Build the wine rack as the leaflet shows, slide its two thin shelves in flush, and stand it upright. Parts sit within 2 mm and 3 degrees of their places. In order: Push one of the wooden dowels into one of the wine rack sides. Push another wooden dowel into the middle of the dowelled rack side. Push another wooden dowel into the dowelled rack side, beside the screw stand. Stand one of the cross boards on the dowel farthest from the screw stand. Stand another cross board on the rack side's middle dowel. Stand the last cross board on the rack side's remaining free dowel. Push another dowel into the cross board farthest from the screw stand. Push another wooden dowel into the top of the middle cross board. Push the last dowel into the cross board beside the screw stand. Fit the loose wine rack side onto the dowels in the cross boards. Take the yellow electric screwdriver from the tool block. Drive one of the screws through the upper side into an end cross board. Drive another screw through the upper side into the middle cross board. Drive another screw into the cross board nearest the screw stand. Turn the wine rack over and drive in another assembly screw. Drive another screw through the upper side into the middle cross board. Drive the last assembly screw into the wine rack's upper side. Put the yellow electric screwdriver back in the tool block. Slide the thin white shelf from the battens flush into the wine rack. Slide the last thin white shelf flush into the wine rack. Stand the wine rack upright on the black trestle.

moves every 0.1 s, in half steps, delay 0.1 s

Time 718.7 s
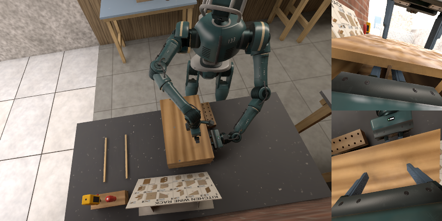C561 R518732342514599502512501401108e467665402 L523749332401502488488501599026e618720395

R423464543503540500495 L593498533
R410478552504546502500e420472560 L558498563
R409478554504546502496e426470565 L521494591
R410478552504546502500e433480564 L502494605
R410478552504546502495 L499496608
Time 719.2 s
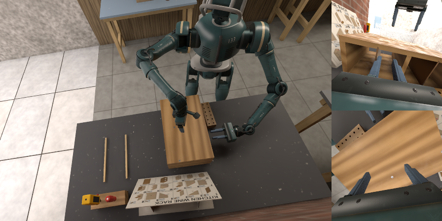C561 R499721353512599499478502402095e449656415 L541748345401502487487501599030e643720403

R412478551504546505500 L496494607
R412478551504546505495 L494494609500502500504
R412478551504546502500 L491494609
R410478552504546502496 L490496607501500502508
R410478552505546503500e463502573 L486494605
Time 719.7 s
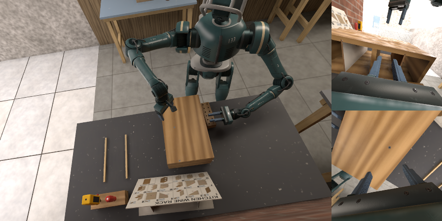C561 R476715366509600497440503420085e434655434 L540746373401502488488501599030e656723417

R410478552505544503495e467506572 L483494605500500503512
R410478552504544505500e470512572 L482496607
R410478552504546505496 L482496604
R412478551504546502500 L486496587
R412478551504546502495 L490496565
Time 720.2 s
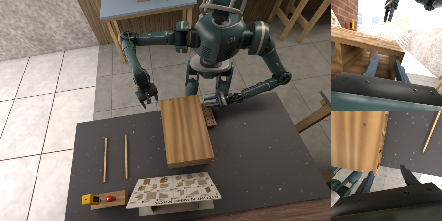C561 R452709380505600497413503451072e425657453 L536744400401501487487500599042e660729431

R410478552503546503500 L495498534
R410478552504546505495 L498500513500502500503
R410480552505546503500
R413480550505544503500
R426482543503536503500
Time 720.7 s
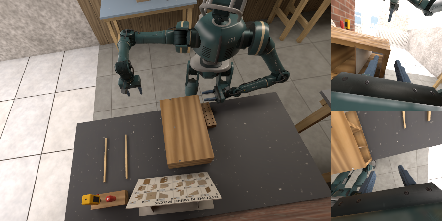C561 R428703393502600499400502491062e422665467 L535744409401500488488501599045e661731435

R445486532503528503500
R469492516501516502500
R490498504501506502497
R500500500
hold
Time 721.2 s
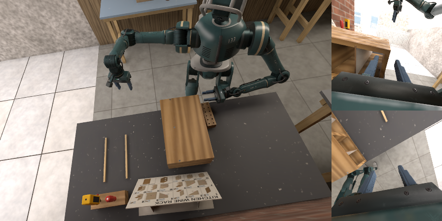C561 R416700400501600500401501513059e421668472 L535744409401500488488501599045e661731435

hold
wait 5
L498502501
hold
hold
hold
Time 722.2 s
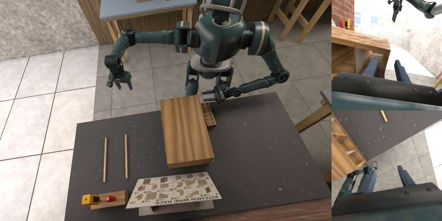C561 R416700400500600500401500513059e421668472 L535744409401500488488501599045e660731435

L482510497
L462520493501500502500
L444522491
L437518492
L435508493
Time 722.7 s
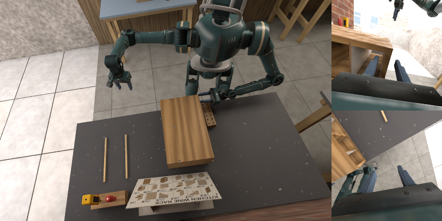C561 R416700400500600500401500513059e421668472 L526748408401500488488500599045e654735434

L438502493
L441500493
L444502493
L454500493
L463500495
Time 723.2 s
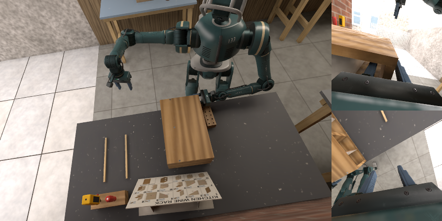C561 R416700400500600500401500513059e421668472 L511748406401500488488500599045e639741428

L482500497
L494500500
hold
hold
L500500500500500500460
L500500500500500500460
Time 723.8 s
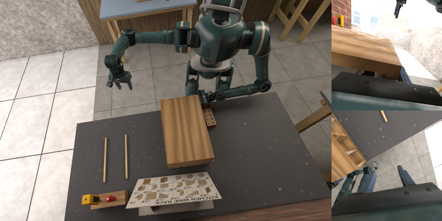C561 R416700400500600500401500513059e421668472 L507748406401500488488500599045e635741426

L500500500500500500460
hold
hold
hold
hold
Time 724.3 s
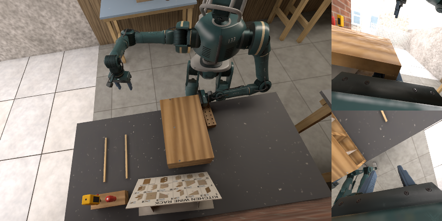C561 R416700400500600500401500513059e421668472 L507748406401500488488500599016e635741426

hold
L500492497503500500500
L500480494506500500500
L502456487513500502500
L501426480521500503500
L502404475528500505500
L500388473531500505500
L500378473535500507500e503448434
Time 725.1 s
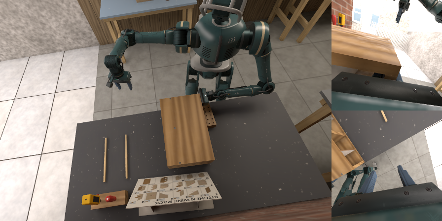C561 R416700400500600500401500513059e421668472 L508738403401501488488490599016e637736418

L503374476536500508500e501448441
L505374482539500508500
L504372480540502510500
L503376479542504511500
L503380476542506511500
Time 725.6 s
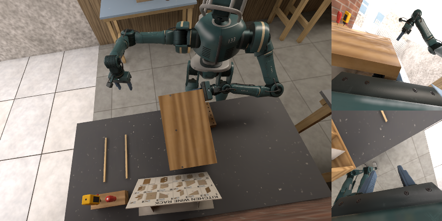C561 R416700400500600500401500513059e421668472 L509711394401502485486461591016e637721401

L503386476542506511500
L503394473543504513500
L505406463542502511500
L508414448542500511500
L510428427542500511500
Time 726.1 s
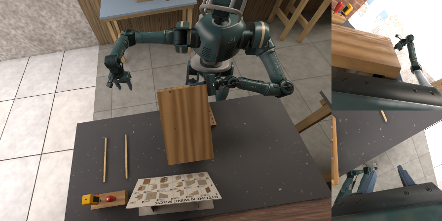C561 R416700400500600500401500513059e421668472 L509686386401503488489431572016e637701390

L513440412539498511500
L512452407535496509500
L512462410532496509500
L512468410532496509500
L514472400533496508500
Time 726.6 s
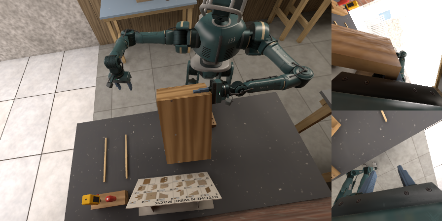C561 R416700400500600500401500513059e421668472 L512674365401501489494413549016e640669386

L515478396533498508500
L517484398532498506500
L516492406531496508500
L514496410529496506500e454496490
L515500417528496507500e455506489
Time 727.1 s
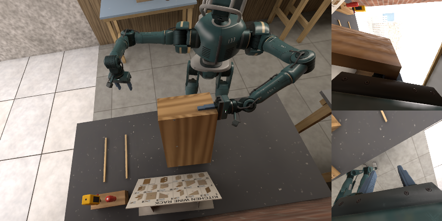C561 R416700400500600500401500513059e421668472 L515671339401501490496404526016e629648387

L513504427525496507500
L514506440522496507500
L513506448519494507500e480538483
L513508454518494505500e490544485
L514508458517494507500
